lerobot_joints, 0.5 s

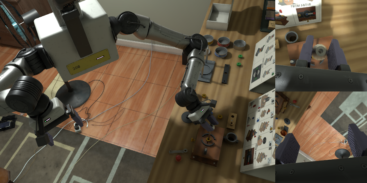R joints 110 40 -78 97 -75 98 60, 522 -168 587, 18 19 -96, 4 -98 -18, 94. L joints 36 55 -51 111 9 -73 -104, 573 370 225, 76 31 -58, 38 -92 1, 30. Torso joints 431. Camera 981 -41 1202, -60 17 -78, 42 90 -14
{"right_j1.pos": 110.3, "right_j2.pos": 39.9, "right_j3.pos": -78.1, "right_j4.pos": 96.7, "right_j5.pos": -74.7, "right_j6.pos": 97.5, "right_j7.pos": 60.1, "right_grip.pos": 100, "left_j1.pos": 35.9, "left_j2.pos": 55.2, "left_j3.pos": -51.2, "left_j4.pos": 111.0, "left_j5.pos": 8.8, "left_j6.pos": -72.6, "left_j7.pos": -104.3, "left_grip.pos": 32, "t1.pos": 431.1}

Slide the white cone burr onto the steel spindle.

{"right_j1.pos": 110.3, "right_j2.pos": 39.8, "right_j3.pos": -78.1, "right_j4.pos": 96.7, "right_j5.pos": -74.7, "right_j6.pos": 97.5, "right_j7.pos": 60.1, "right_grip.pos": 100, "left_j1.pos": 31.9, "left_j2.pos": 52.5, "left_j3.pos": -53.2, "left_j4.pos": 104.9, "left_j5.pos": 2.3, "left_j6.pos": -66.9, "left_j7.pos": -100.6, "left_grip.pos": 0, "t1.pos": 431.1}
